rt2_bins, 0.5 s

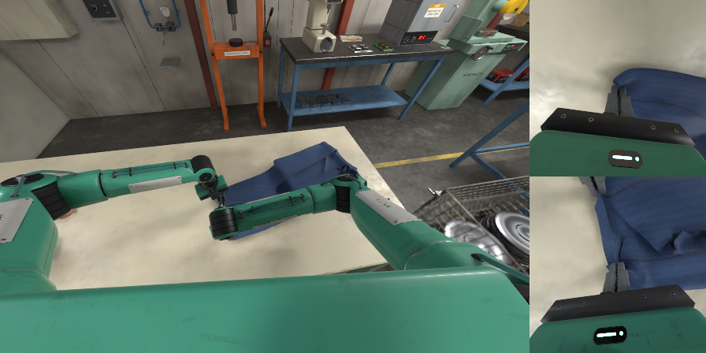R 401 111 817, 33 7 -94, 39 -92 7, 2. L 526 175 815, 2 -4 -100, 39 -92 5, 4. Base. Head -3 52. Camera 130 -3 1468, 62 -3 -79, -5 -100 0

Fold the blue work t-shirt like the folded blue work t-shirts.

0 130 125 139 130 129 128 255 132 122 139 129 129 128 255 128 128 128 128 128
